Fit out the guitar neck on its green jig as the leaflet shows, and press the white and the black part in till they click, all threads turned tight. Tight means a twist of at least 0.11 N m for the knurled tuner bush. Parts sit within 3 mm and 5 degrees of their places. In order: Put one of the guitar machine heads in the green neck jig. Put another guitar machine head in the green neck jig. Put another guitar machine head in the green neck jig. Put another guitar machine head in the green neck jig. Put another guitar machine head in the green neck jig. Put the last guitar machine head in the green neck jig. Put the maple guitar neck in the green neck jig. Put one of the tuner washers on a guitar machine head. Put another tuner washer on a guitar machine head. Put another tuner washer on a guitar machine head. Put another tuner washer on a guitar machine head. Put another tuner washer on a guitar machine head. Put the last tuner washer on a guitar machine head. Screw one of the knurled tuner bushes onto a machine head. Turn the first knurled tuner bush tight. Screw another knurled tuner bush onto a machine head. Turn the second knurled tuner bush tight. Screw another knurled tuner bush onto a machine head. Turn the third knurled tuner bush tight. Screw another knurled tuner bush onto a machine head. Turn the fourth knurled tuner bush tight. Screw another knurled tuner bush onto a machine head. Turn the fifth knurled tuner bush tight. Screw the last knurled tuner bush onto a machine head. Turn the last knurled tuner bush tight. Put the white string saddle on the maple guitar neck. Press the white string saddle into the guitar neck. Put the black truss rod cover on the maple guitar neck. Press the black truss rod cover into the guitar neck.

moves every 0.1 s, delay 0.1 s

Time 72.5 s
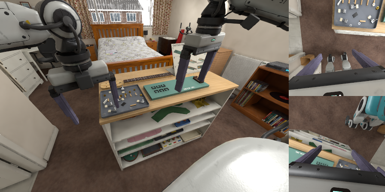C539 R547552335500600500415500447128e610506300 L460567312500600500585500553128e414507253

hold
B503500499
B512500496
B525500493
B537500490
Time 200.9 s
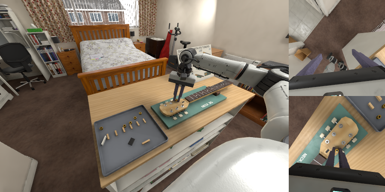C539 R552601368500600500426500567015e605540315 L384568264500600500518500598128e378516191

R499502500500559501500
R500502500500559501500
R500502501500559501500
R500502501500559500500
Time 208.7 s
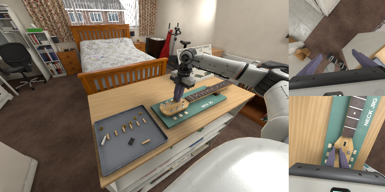C539 R552601368500600500535500406014e605540315 L384567264500600500518500598128e378516191

R500501500500559500500
R500501500500555500510e500498501
R500500500500538500500
R500500500500516500500
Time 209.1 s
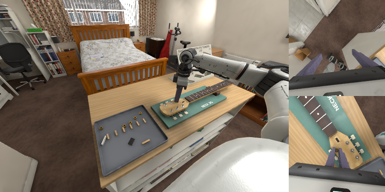C539 R552601368500600500461500408014e605539315 L384567264500600500518500598128e378516191

R500500500500484500500
R500500500500456500500
R500500500500444500500
R500500500500442500500
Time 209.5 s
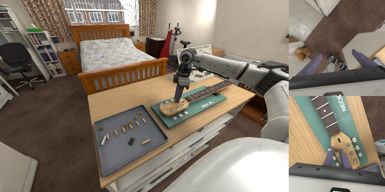C539 R552601368500600500510500401024e605540315 L384567264500600500518500598128e378516191

R500500500500442500500
R500500500500442500500
R500500500500442500500e499497502
R500500500500442500500
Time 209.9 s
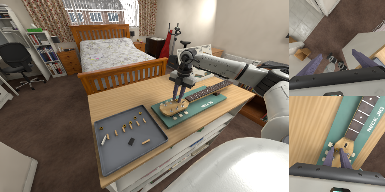C539 R552601368500600500583500444024e605540315 L384567264500600500518500598128e378516191

R499500501501442500500
R500501500501441500500
R500500500500441500500
R500500500500442500500
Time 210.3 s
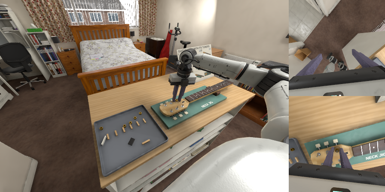C539 R552601368500600500596500528024e605540315 L384567264500600500518500598128e378516191

R500500500500442500500
R500500500500442500500
R500500500500442500500e501498500
R500500500500442500500
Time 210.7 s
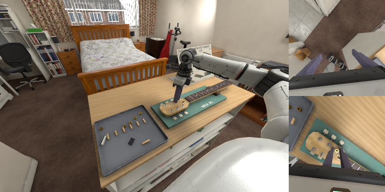C539 R552602368500600500540500592024e605540315 L384567264500600500518500598128e378516191

R500499500500442500500
R500500500500442499500
R500500500500442500500
R500500500500441500500
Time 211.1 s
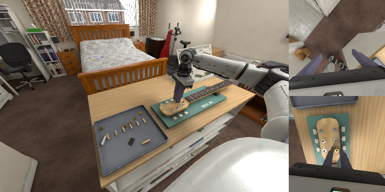C539 R552601368500600500455500589024e605540315 L384567264500600500518500598128e378516191

R501500500500442500500
R500500500500442500500e501498500
R500500500500442500500
R500500500500442500500
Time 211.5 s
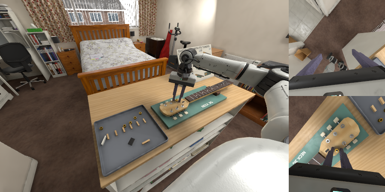C539 R552601368500600500402500522024e605539315 L384567264500600500518500598128e378516191

R500501500500442499500
R500500500500445499476
R500500500500461500500
R500500500500479500500
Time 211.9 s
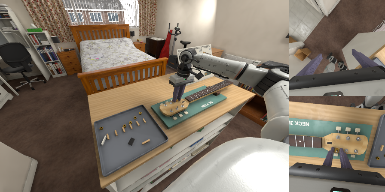C539 R552601368500600500414500449024e605540315 L384567264500600500518500598128e378516191

R500500500500492500500
hold
hold
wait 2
R500500500500524500500
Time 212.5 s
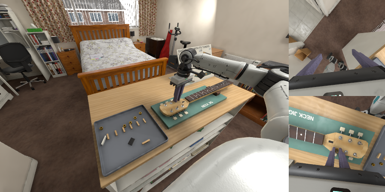C539 R552601368500600500418500443014e605540315 L384567264500600500518500598128e378516191

R500500500500548500500e500497501
R500500500500557500500
R500500500500558500500
R500500500500559500500
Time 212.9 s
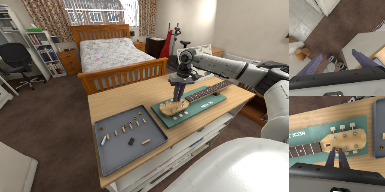C539 R552602368500600500400500507014e605539315 L384568264500600500518500598128e378516191

R500500500500559500500
R500500500500558500500
R500500500500558500500
R500500500501558500500
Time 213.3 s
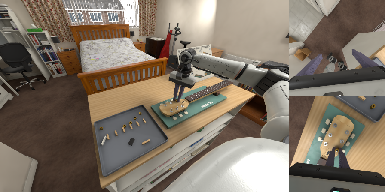C539 R552602368500600500442500582014e605540315 L384568264500600500518500598128e378516191

R500500500501558500500e501498500
R500500500500558501500
R500500500500559501500
R499500500500559500500
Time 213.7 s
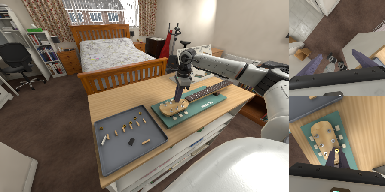C539 R552602368500600500526500597014e605540315 L384568264500600500518500598128e378516191

R499500501500558500500
R500500501500558500500
R500500501501558500500e501498500
R500500501501558500500
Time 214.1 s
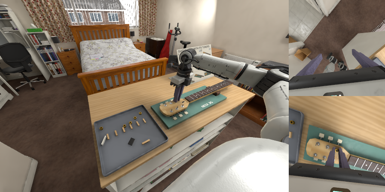C539 R552602368500600499591500542014e605540315 L384567264500600500518500598128e378516191

R500500501501558500500
R500500501500559500500
R500500501500559500500
R500500500501558500500
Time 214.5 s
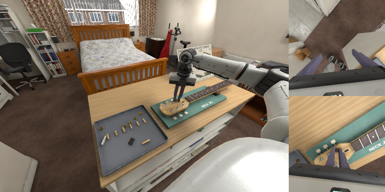C539 R552602368500600500590500456014e605540315 L384567264500600500518500598128e378516191

R500500500501558500500
R500500500500558500500e501498500
R500500500500558500500
R500500500500558500500
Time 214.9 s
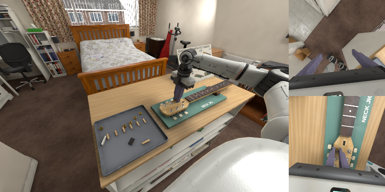C539 R552602368500600500525500403014e605540315 L384567264500600500518500598128e378516191

R500500500500555500510
R500500500500539500500
R500500500500517500500
R500500500500484500500
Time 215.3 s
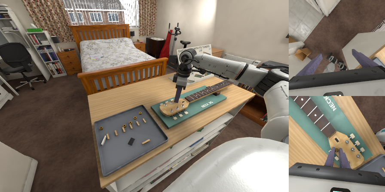C539 R552602368500600500459500409024e605540315 L384567264500600500518500598128e378516191

R500500500500455500500
R500500500500443500500e500497501
R500500500500441500500
R500500500500441500500
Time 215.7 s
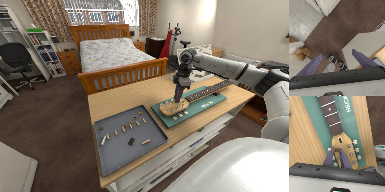C539 R552602368500600500522500402024e605539315 L384567264500600500518500598128e378516191

R500501500500441500500
R500500500500441500500
R500500500500441500500
R500500500500441500500
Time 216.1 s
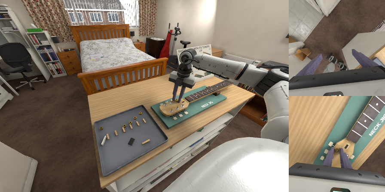C539 R552602368500600500589500455024e605540315 L384568264500600500518500598128e378516191

R500500500500441500500
R500500500501441500500e501498500
R500500500501441500500
R500499500500441500500
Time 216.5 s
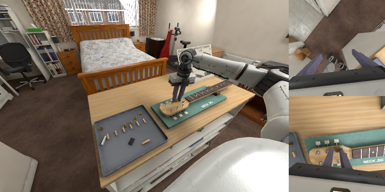C539 R552602368500600500591500541024e605540315 L384568264500600500518500598128e378516191

R500500500500441500500
R500500500500441500500
R500500500500441500500
R500500500500441500500e499497502
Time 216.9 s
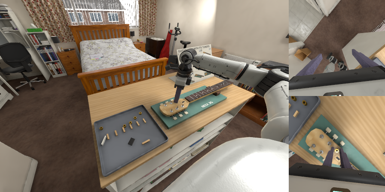C539 R552602368500600500525500597024e605540315 L384567264500600500518500598128e378516191

R500500500500441499500
R500500500500441500500
R500501500500441500500
R500500500500441500500
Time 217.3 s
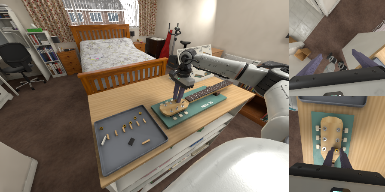C539 R552602368500600500441500580024e605540315 L384568264500600500518500598128e378516191

R500500500500444500475
R500500500500460500500
R500500500500479499500
R500500500500492499500
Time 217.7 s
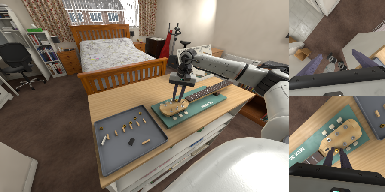C539 R552602368500600500403500524015e605540315 L384568264500600500518500598128e378516191

R500500500500498500500
hold
hold
hold
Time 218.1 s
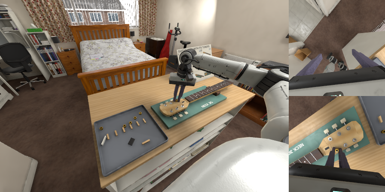C539 R552602368500600500402500520015e605540315 L384568264500600500518500598128e378516191

hold
R500500500500521500500
R500500500500541500500
R500500500500548500500
R500500500500492500500
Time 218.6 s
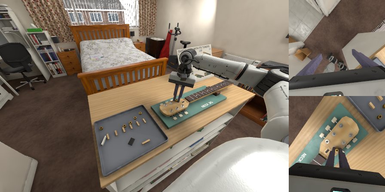C539 R552602368500600500423500563015e605540315 L384568264500600500518500598128e378516191

hold
hold
hold
hold
R500500500500519500500
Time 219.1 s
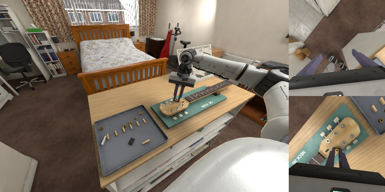C539 R552602368500600500409500542015e605540315 L384568264500600500518500598128e378516191

R500500500500538500500
R500500500500545500500
R500500500500546500500
R500500500500546500500
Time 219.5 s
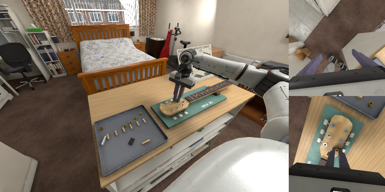C539 R552602368500600500444500583015e605541315 L384568264500600500518500598128e378516191

R500500500500546500500
R500500500500546500500
R500500500500545500500e501497500
R500500500500545500500
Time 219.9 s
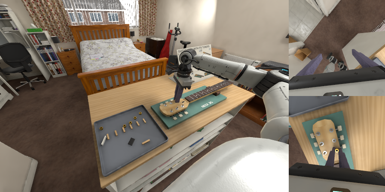C539 R552602368500600500509500600015e605541315 L384568264500600500518500598128e378516191

R500500500500546500500
R500500500500546501500
R500500500500544501500
R501500500500534500500
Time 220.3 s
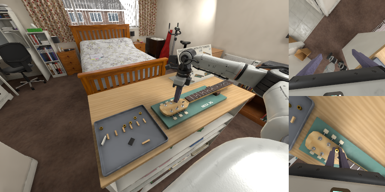C539 R552602368500600500570500572015e605540315 L384567264500600500518500598128e378516191

R500500500500522500500
R500500500500500500500
hold
hold
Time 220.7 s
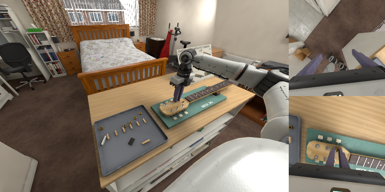C539 R552602368500600500582500557015e605541315 L384567264500600500518500598128e378516191

hold
hold
R500500500500503500500
R500500500500524500500
R500500500500547500500
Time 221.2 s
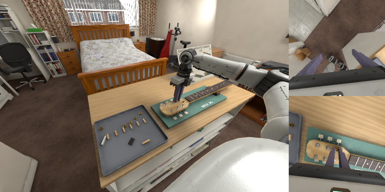C539 R552602368500600500589500545015e605541315 L384567264500600500518500598128e378516191

R500500500500558500500
R500500500500556500511
R501500500500539500500
R501500500500520500500
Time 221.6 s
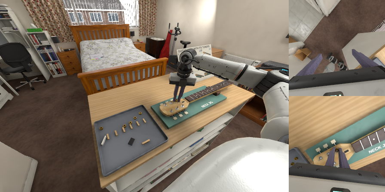C539 R552602368500600500596500473015e605541315 L384567264500600500518500598128e378516191

R501500500500508500500
R500500500
hold
hold
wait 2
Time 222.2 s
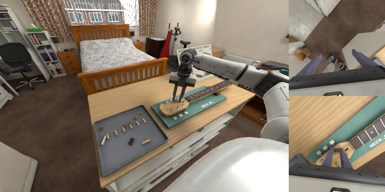C539 R552602368500600500594500466026e605541315 L384567264500600500518500598128e378516191

R500492500
R499485500500499500500
R493482498500493500500
R486484496500484500500
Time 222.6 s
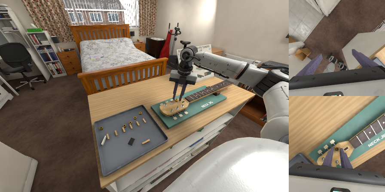C539 R551597368500600500595500470026e604540316 L384567264500600500518500598128e378516191

R473491492500469500500
R462498489500456499500e482498514
R457500487500449499500
R455499487499448500500
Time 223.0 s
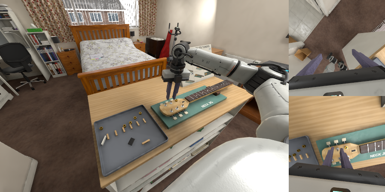C539 R537594364501600501596499529026e597540321 L384567264500600500518500598128e378516191

R455500487499447500500
R456501487500447501500
R456500487500447501500
R455501487500448500500
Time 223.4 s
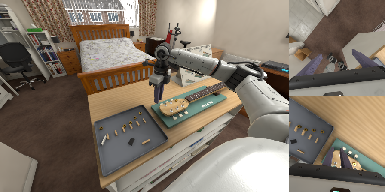C539 R517594358500600500545500589026e584541328 L384567264500600500518500598128e378516191

R455508487500448500500
R458516488500450501500
R467525490500460501500
R478529493500472500500
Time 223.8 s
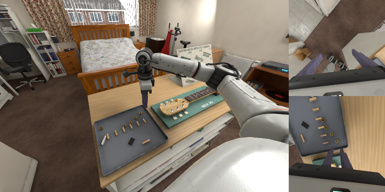C539 R499601353500600500476500597026e570544332 L384567264500600500518500598128e378516191

R488522496500485500500
R496512499
R500504500
hold
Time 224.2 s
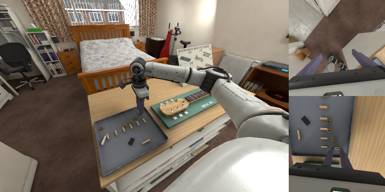C539 R496607352501600500463500593026e568547332 L384567264500600500518500598128e378516191

R500500500
hold
R500501500
R500503500
R500507501
R500512501
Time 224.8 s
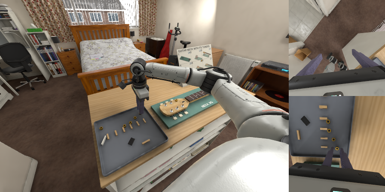C539 R496608352500600500463500593026e568547332 L384567264500600500518500598128e378516191

R500514500
R500510500
R499505500500500501474
R500502500
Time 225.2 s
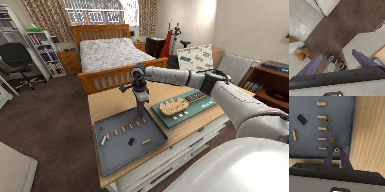C539 R496613352500600500463500593026e568549332 L384567264500600500518500598128e378516191

R500501500
R500501500
hold
hold
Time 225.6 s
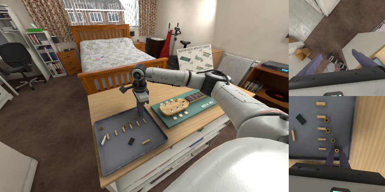C539 R496613352499600500463500593015e569549332 L384567264500600500518500598128e378516191

hold
hold
R500493500
R502483500500499500500
R509470500500492500500e506484501
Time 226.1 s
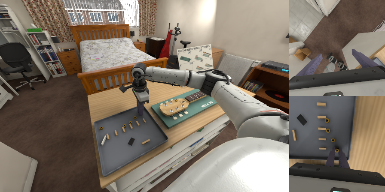C539 R496610352499600500463500593015e569548332 L384567264500600500518500598128e378516191

R518461501500484500500
R534464502499471499500
R548474504499459499500
R554487504500453500500
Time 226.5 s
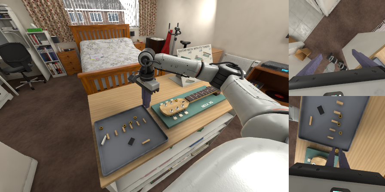C539 R510595353500600500428500570015e581541329 L384567264500600500518500598128e378516191

R555496504500451500500
R555500504500450499500
R555500504500450499500
R555500504500451499500
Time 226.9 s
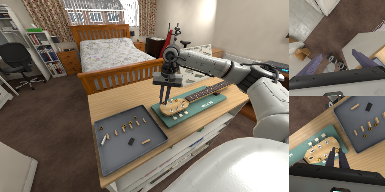C539 R534594355499600500400499503015e600540319 L384567264501600500518500598128e378516191

R553500504500453499500
R543501503500461499500
R530501502500472499500
R516500501500485499500
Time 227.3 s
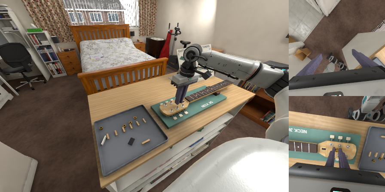C539 R553595356500600500415500448015e611539309 L384567264500600500518500598128e378516191

R506499501500495500500
R501500501500499500500
hold
R499500500
hold
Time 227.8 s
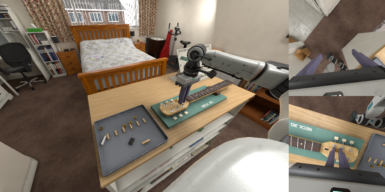C539 R555595356500600500417500444015e612538309 L384567264500600500518500598128e378516191

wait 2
R503500500500499500500
R506501501500497500500
R508504501500496500500
R509506501500496500500
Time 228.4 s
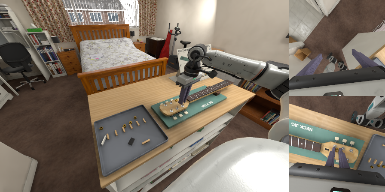C539 R556595356500600500419500441015e613538307 L384567264500600500518500598128e378516191

R507507501
R503508500500499500500
R501509500
R500510500
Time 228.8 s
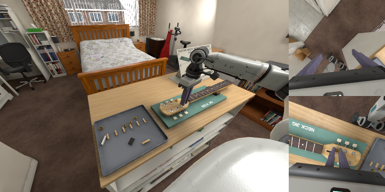C539 R558598356500600500421500439015e614538306 L384567264500600500518500598128e378516191

R500509500
R500506500
hold
hold
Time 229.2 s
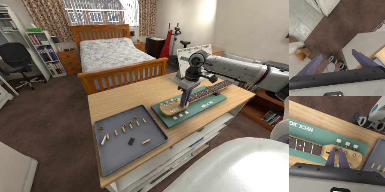C539 R559601356500600500421500439015e614539306 L384567264500600500518500598128e378516191

R500502500500524500500
R500502500500549500500
R500502500500558500500
R500502500500559500500
